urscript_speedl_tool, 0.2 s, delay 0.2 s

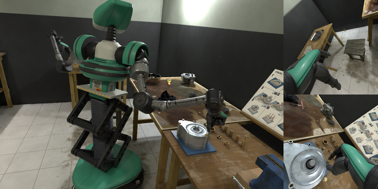R 369 476 739, 0 100 0, 70 0 72, 6, tips 15 32 124, 16 60 126, 6 45 72, -10 40 64, -22 40 57. L -686 355 1649, 0 100 0, -50 0 -86, 96, tips 15 12 123, 21 -106 124, 4 -106 125, -13 -107 122, -28 -104 102. Base. Camera 581, 2 39 92, 100 -6 0

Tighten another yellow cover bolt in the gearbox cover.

speedl(in_tool([0.000, 0.000, 0.000, 0.00, 0.00, 0.00]), a=5) # right
rq_move(255) # right
set_thumb([0.009, 0.022, 0.001]) # right
set_index([-0.003, -0.019, -0.004]) # right
set_middle([0.000, 0.000, 0.000]) # right
set_ring([0.000, 0.000, 0.000]) # right
set_little([0.000, 0.000, 0.000]) # right
speedl(in_tool([0.000, 0.000, 0.000, 0.00, 0.00, 0.00]), a=5) # left
rq_move(0) # left
set_thumb([0.000, 0.000, 0.000]) # left
set_index([0.000, 0.000, 0.000]) # left
set_middle([0.000, 0.000, 0.000]) # left
set_ring([0.000, 0.000, 0.000]) # left
set_little([0.000, 0.000, 0.000]) # left
set_base([0.000, 0.000, 0.00])
